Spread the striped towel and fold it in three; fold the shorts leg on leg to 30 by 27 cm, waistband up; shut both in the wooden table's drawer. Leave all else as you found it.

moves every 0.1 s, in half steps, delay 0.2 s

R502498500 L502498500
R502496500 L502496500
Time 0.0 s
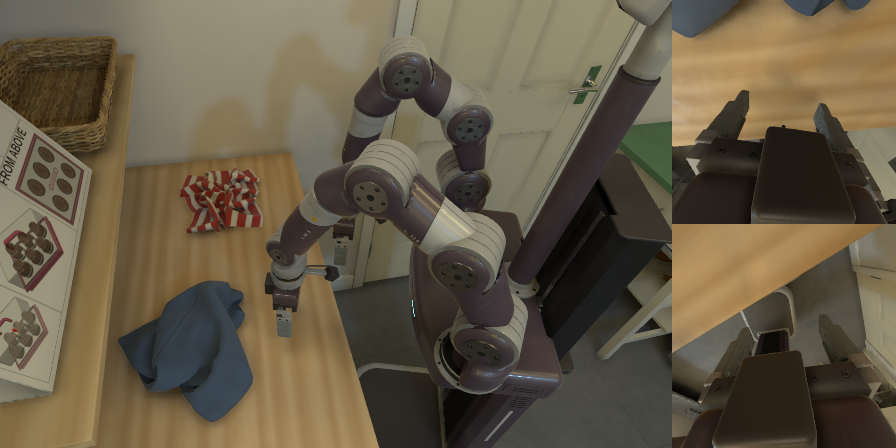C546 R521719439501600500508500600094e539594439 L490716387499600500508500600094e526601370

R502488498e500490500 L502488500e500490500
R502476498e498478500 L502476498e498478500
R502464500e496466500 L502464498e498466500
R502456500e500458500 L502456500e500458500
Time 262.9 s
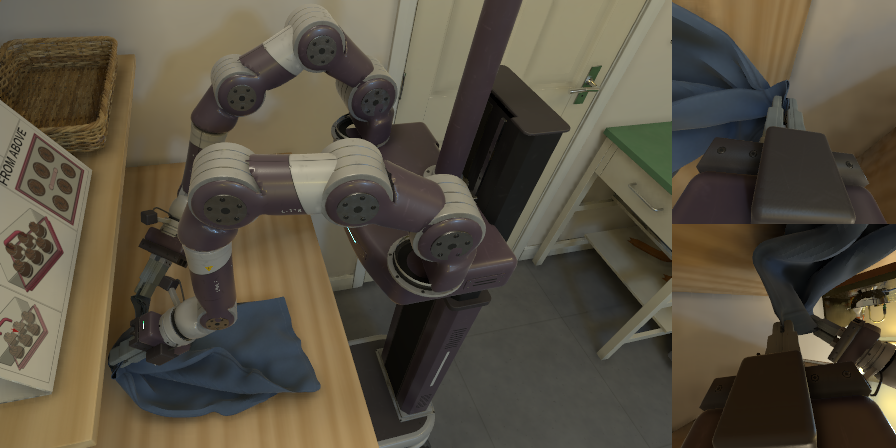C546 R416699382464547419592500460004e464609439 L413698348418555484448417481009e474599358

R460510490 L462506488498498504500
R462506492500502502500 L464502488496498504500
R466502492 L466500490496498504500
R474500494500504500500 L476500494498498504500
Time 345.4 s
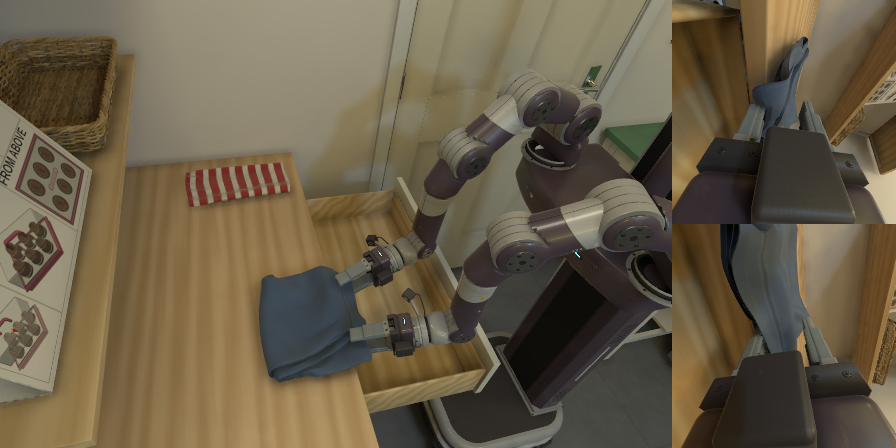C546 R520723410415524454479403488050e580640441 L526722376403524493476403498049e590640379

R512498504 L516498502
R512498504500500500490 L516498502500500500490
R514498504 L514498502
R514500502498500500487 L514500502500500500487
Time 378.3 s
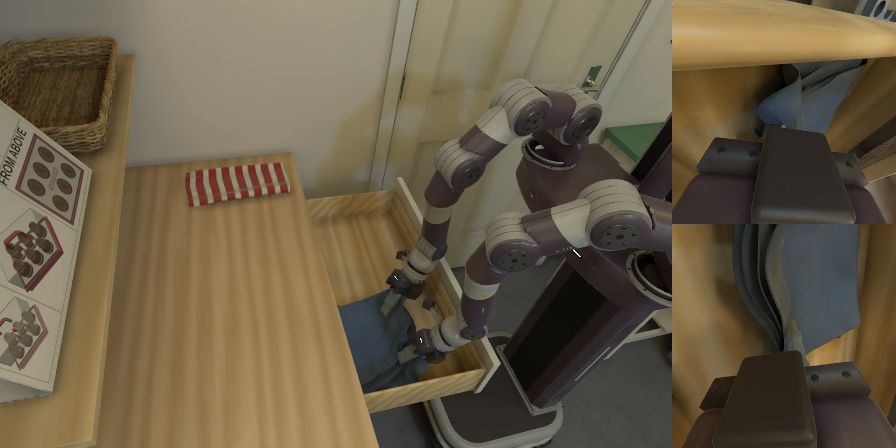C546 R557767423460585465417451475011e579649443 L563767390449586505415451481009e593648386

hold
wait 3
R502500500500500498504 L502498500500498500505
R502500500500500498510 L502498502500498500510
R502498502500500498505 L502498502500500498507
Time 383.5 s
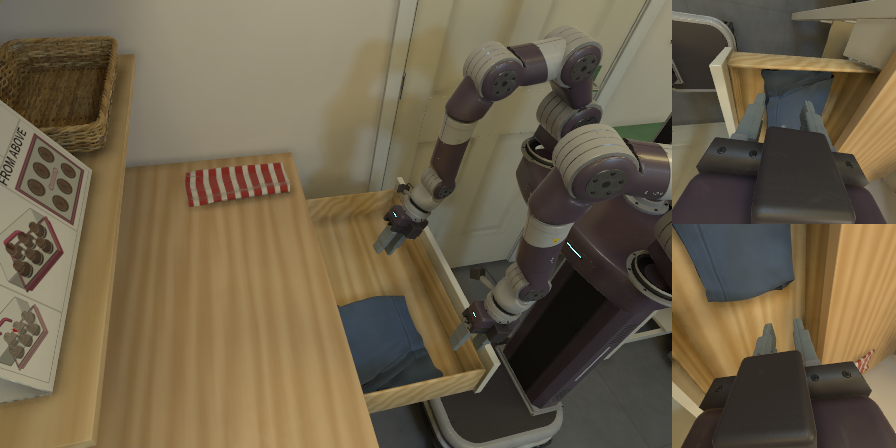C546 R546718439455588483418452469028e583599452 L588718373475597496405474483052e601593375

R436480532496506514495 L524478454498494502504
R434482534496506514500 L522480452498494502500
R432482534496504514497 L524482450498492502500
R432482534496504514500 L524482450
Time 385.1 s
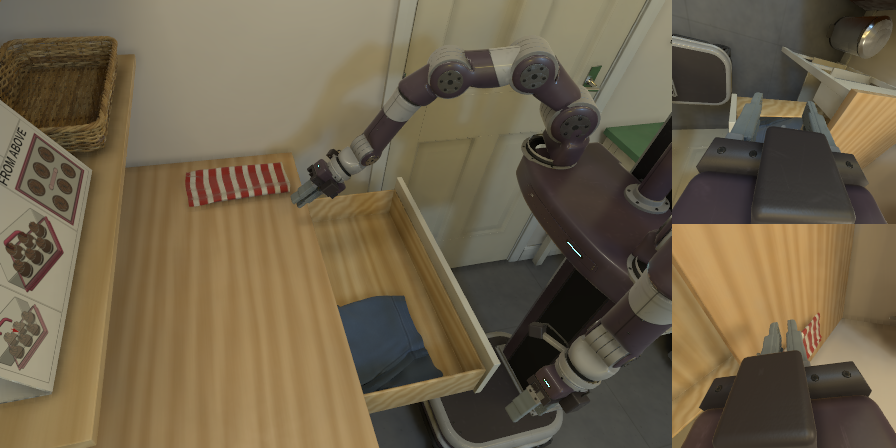C546 R489708467426565481437424484012e570612475 L604707333471595490410469469059e621582337

R502498500
B500499500
B501492500
B502479500
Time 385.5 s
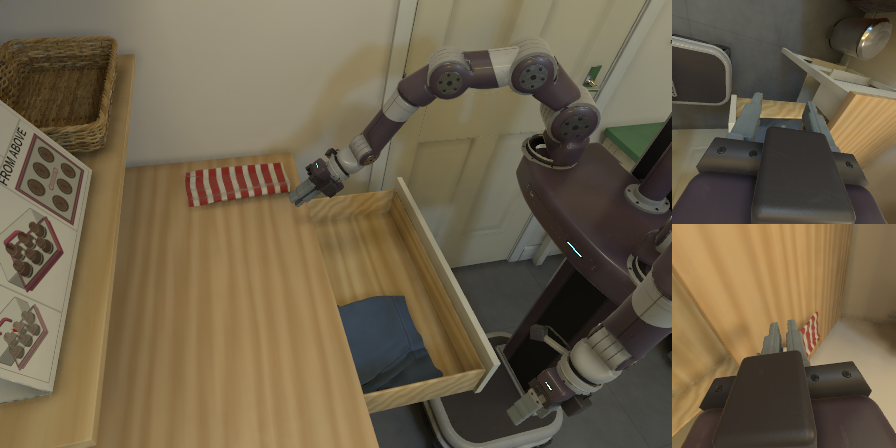C546 R488708468426564481438423484012e570613475 L604707332471595490410469468059e621582337

B503464501
B503452501
B504444501
B505440501
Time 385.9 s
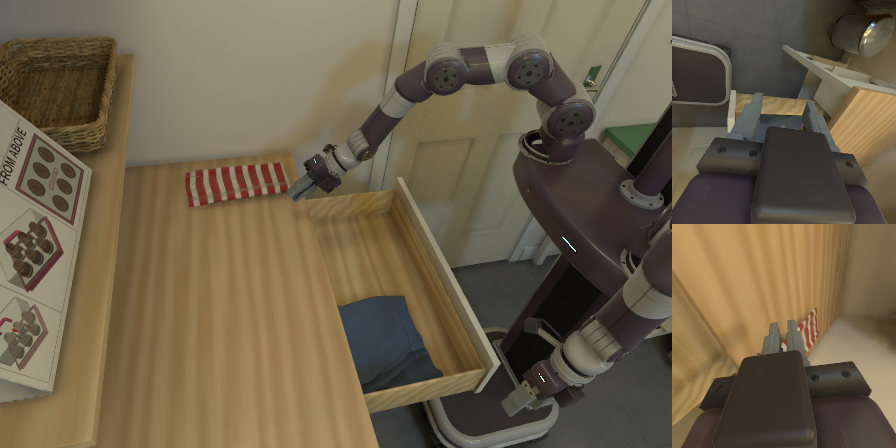C546 R486707474426564482438423484012e567613483 L602707338471595490410469468059e618582345

B505440502
B504446502
B503455501
L504500496500500502500 B502468500
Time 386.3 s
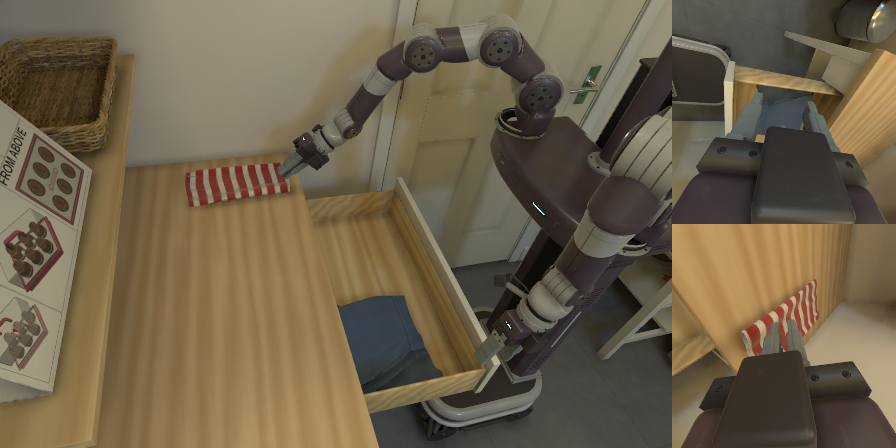C546 R477708498426564481438423484012e559613505 L594706363471595490410469468059e611582368

B501483500
hold
hold
hold
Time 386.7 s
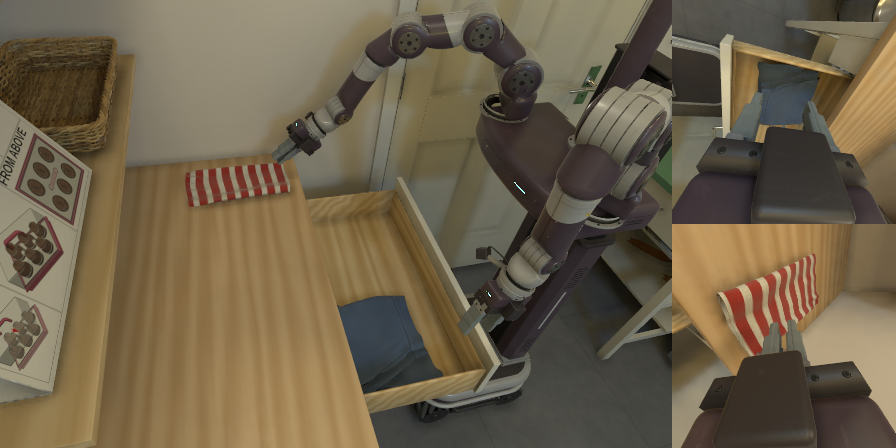C546 R472708512426564480438423484012e554613519 L589706377471595489411469468059e607583381

hold
hold
hold
hold
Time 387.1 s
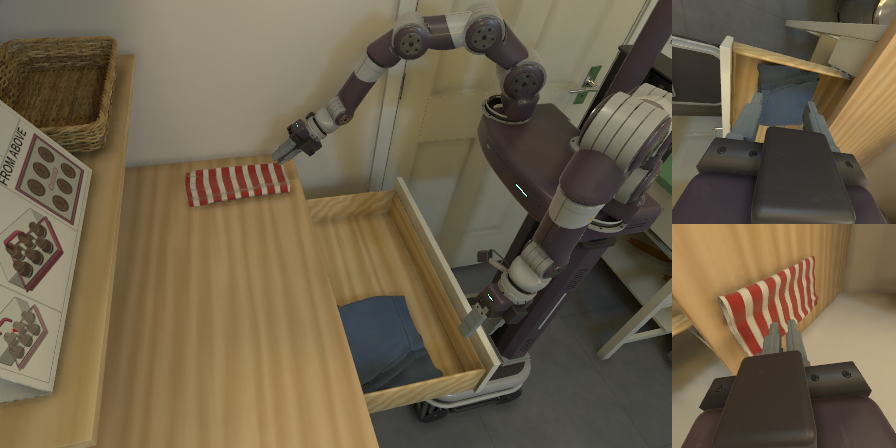C546 R473708510426564481438423484012e554613519 L590707375470595490411469468059e607583381

hold
R500502500500500500503 Le508500508
R496508502500500500497
R492514504
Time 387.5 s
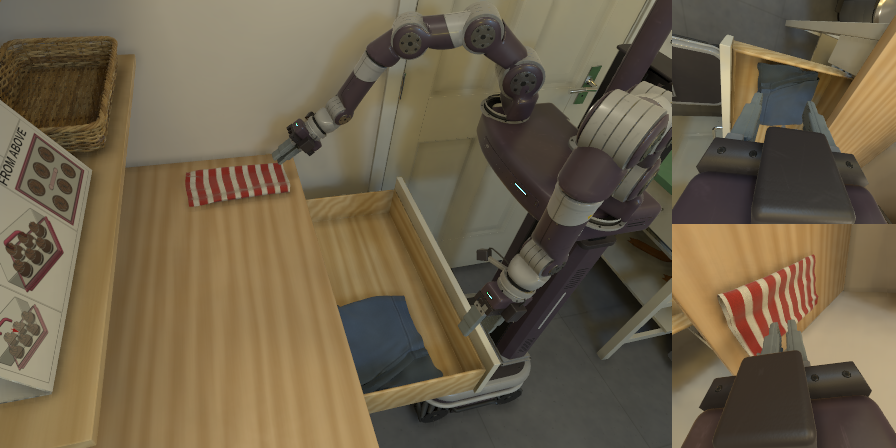C546 R472708511426564481438423484012e554613519 L590707376470595489411469468059e607582381

R486516502500500500500
R484524502
R482526500
R482528502500502498500
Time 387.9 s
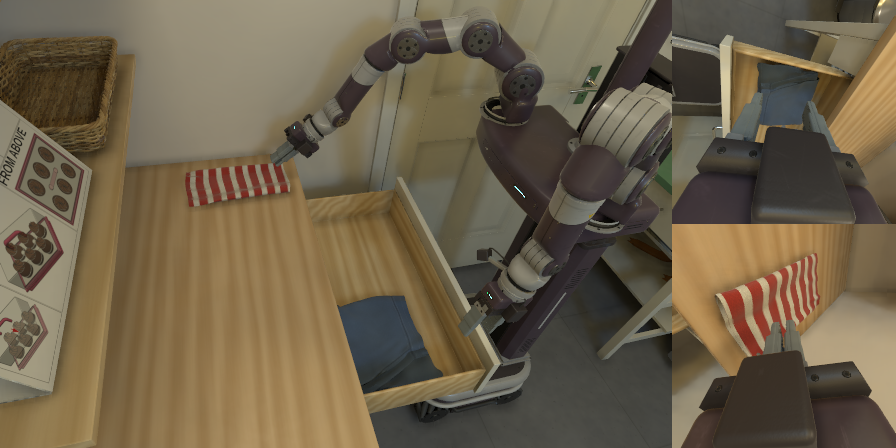C546 R470711511426564481438423484008e553617519 L590707376470595489411469468059e608582382

R484528500502502498492
R484528498
R482526498500500500500
R484524498
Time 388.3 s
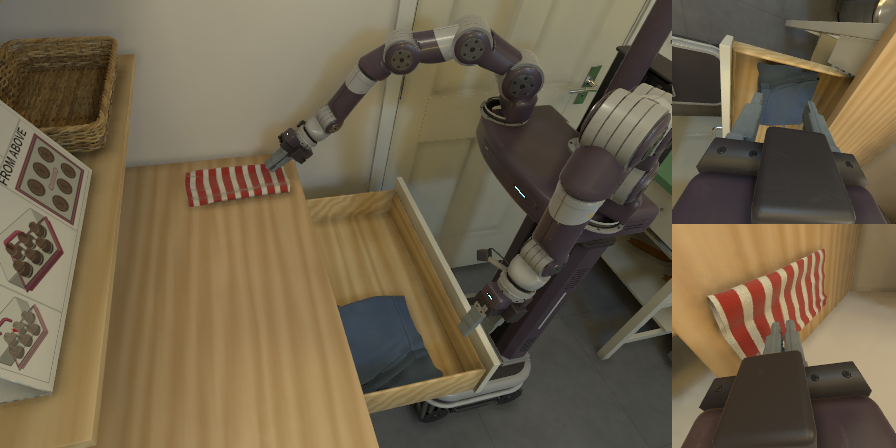C546 R466717511427566481436425484000e551624519 L590707376470595489411469468059e608582382

R486520498
R490514498
R494508498
R498504498
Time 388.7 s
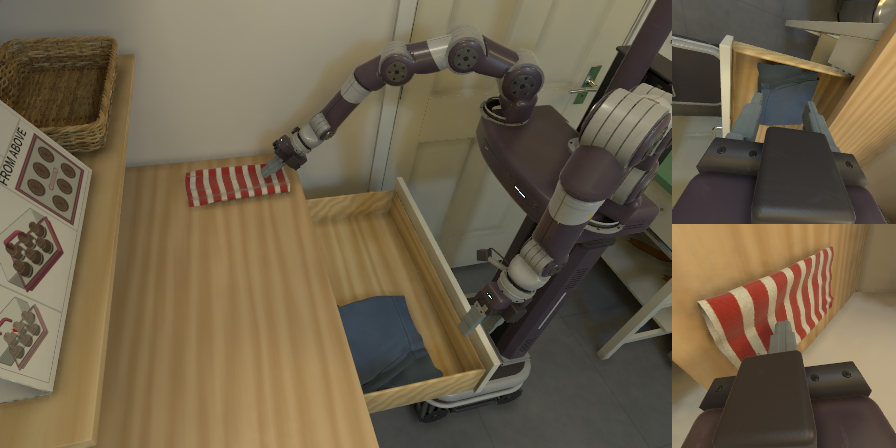C546 R462723511427566481436425484000e549631518 L590707376470595489411469468059e608582382

hold
hold
hold
hold
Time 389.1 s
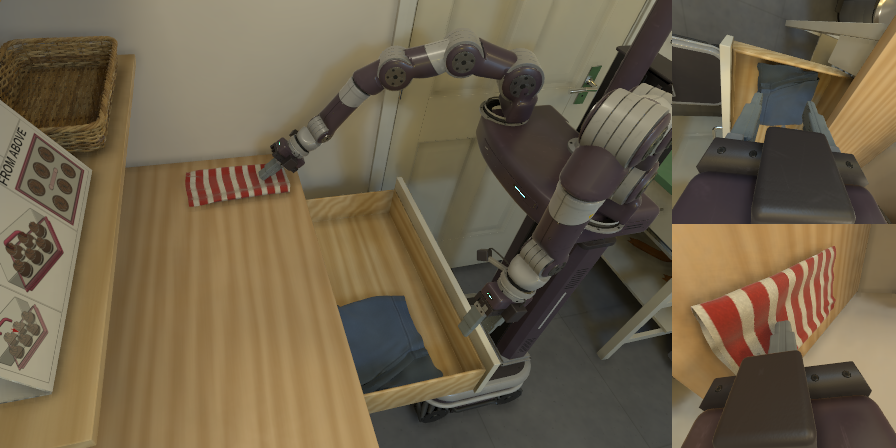C546 R461725511427566481436425484000e549634518 L590707376470595489411469468059e608582382

hold
R502500500
R502502500
R502502500
R502502502
R502502502
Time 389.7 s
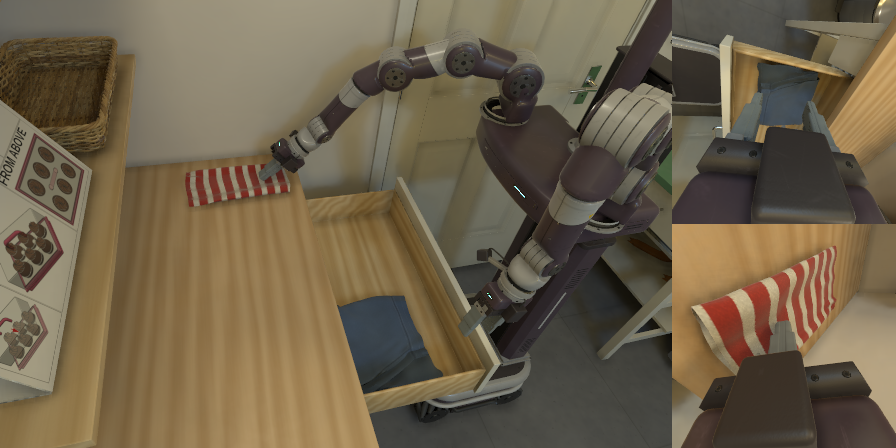C546 R461725511427566481436425484000e549634518 L590707376470595489411469468059e608582382

R502504500
hold
R504504500
R502504500
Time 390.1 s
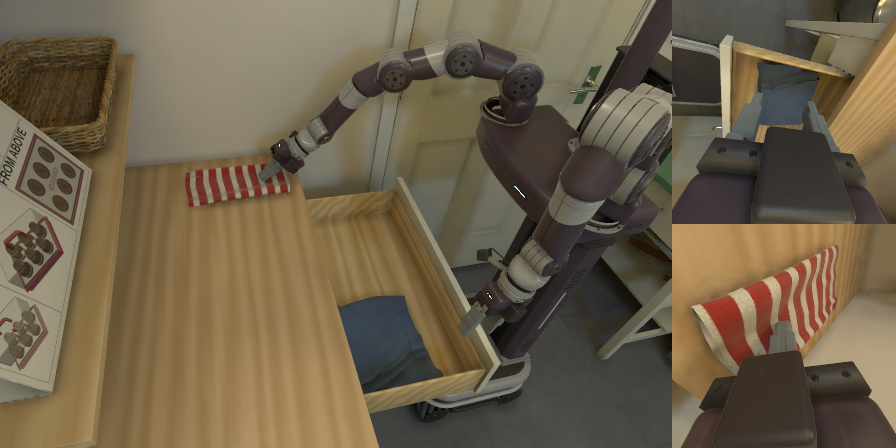C546 R461726511427566481436425484000e549635518 L590707376470595489411469468059e608582382

R502504500
hold
hold
hold
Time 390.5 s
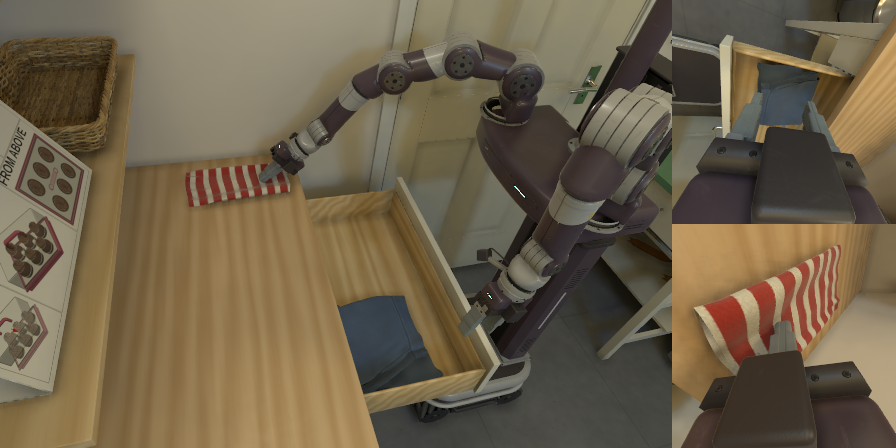C546 R461727511427566481436425484000e549637518 L590707376470595489411469468059e608582382

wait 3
R502500500
hold
R502500500
R504500500
R504502500
hold
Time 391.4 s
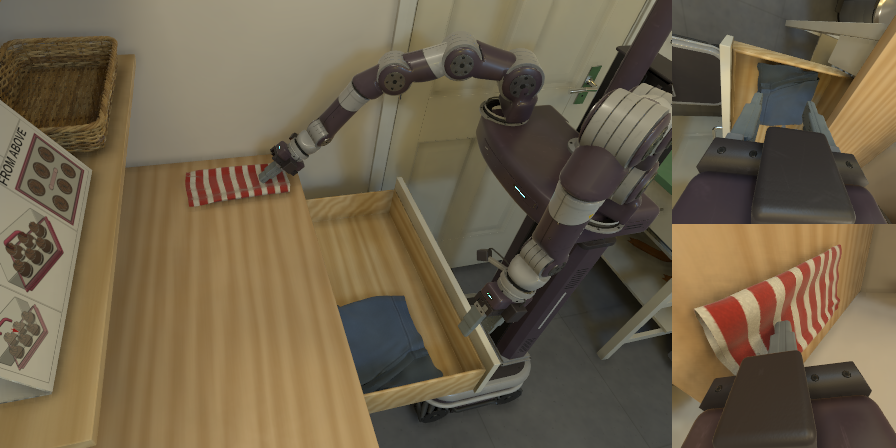C546 R461728511427566481436425484000e549637518 L590707376470595489411469468059e608582382

hold
R502498500
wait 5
R506498500
R508500500
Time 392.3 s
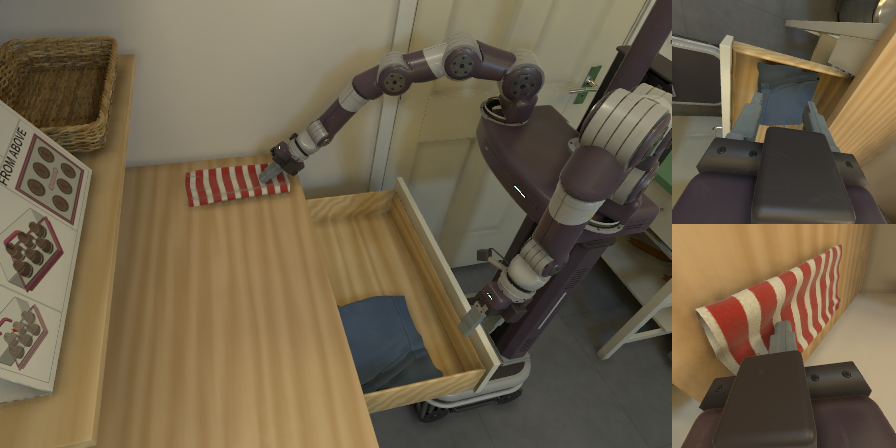C546 R461728511427566481436425484000e549637518 L590707376470595489411469468059e608582382

R512500498
R514500498500502500500
R518500496
R520500496500502500500
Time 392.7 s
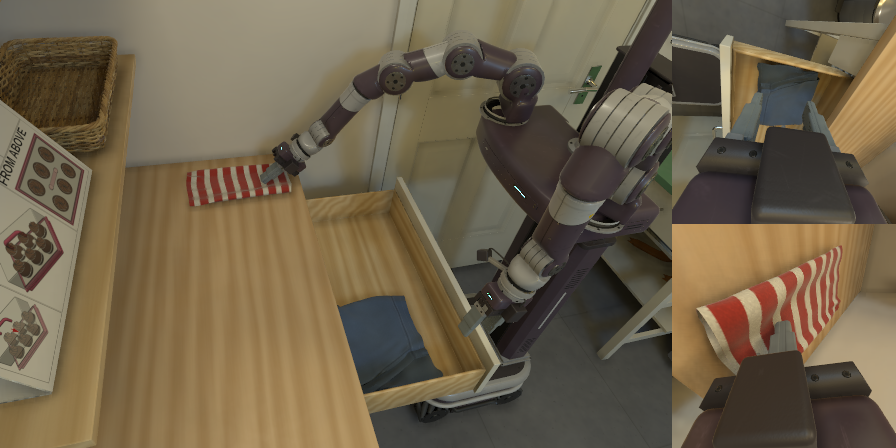C546 R462728510427565482437424484000e549637518 L590707376470595489411469468059e608582382

R520500496500504500500
R520500496
R520500496500502498500
R520500496500502498500
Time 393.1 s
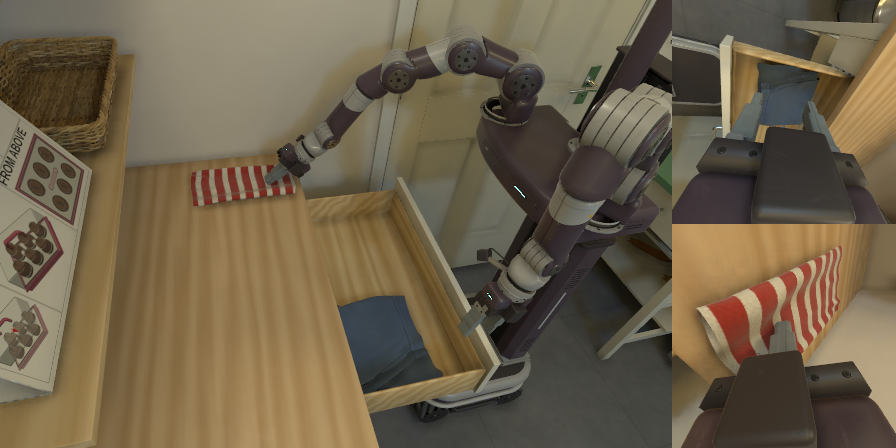C546 R466728510426565483436424486000e551635517 L590707376470595489411469468059e608583382

R520500494500504500500
R520500494500504500500
R520500494
R520500496500502500500
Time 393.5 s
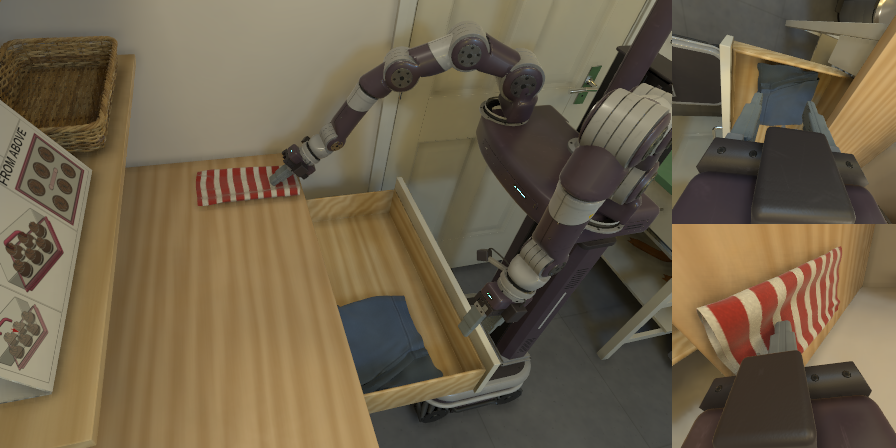C546 R469728509426565485436424487000e552633516 L590707376470595489411469468059e608583382

R518500496500504500500
R516500496
R512500496
R508500498
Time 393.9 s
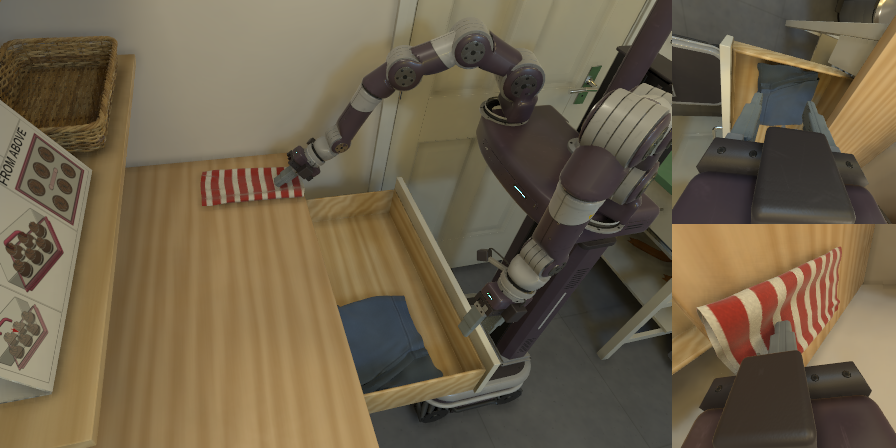C546 R473728508425565487436424489000e553632515 L590707376470595489411469468059e608582382

R506500498
hold
hold
hold
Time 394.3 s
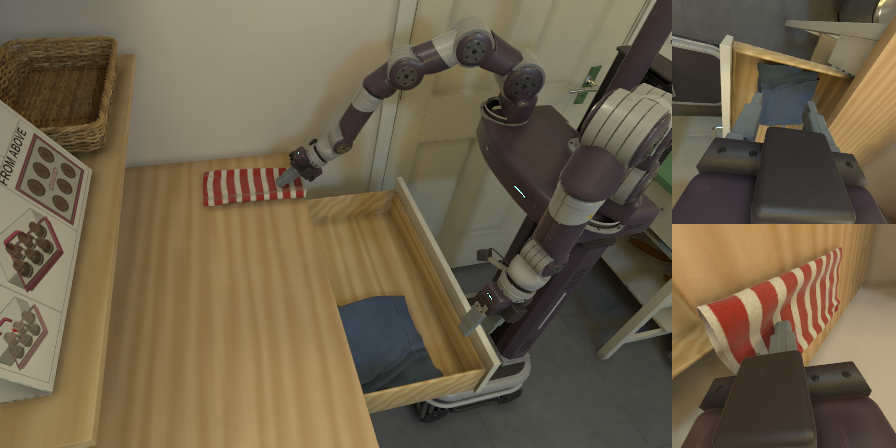C546 R474728507425565487436424489000e554631514 L590707376470595489411469468059e608582382

R504500500
R508500500
R512500498500502498500
R516500498
R520500496500502500500
R522500496500502500500
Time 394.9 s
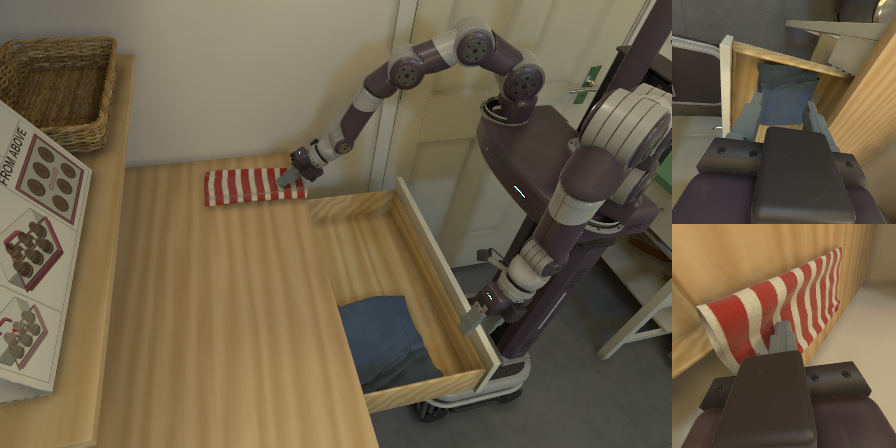C546 R475728507425565487436424489000e554630514 L590707376470595489411469468059e608583382

R522500496500502500500
R520500498500502500500
R520500498500502500500
R522500496
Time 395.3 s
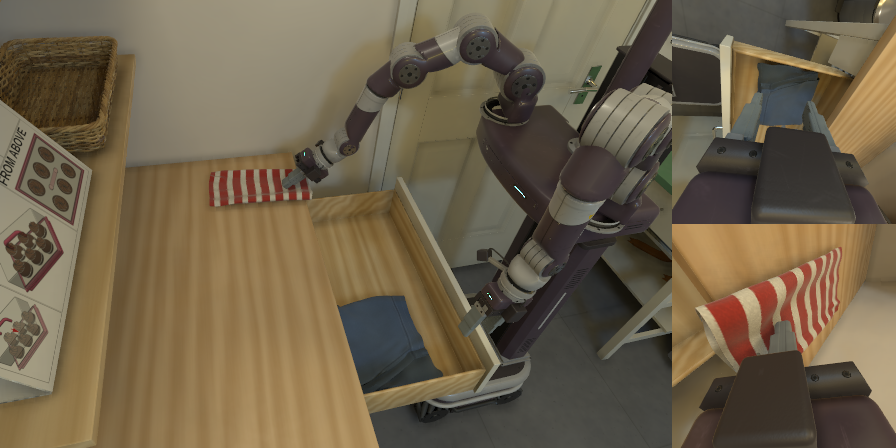C546 R479728506425565488435424490000e555629513 L590707376470595489411469468059e608582382

R522500496500502498500
R520500498500504498500
R518500496
R518500496500502500500
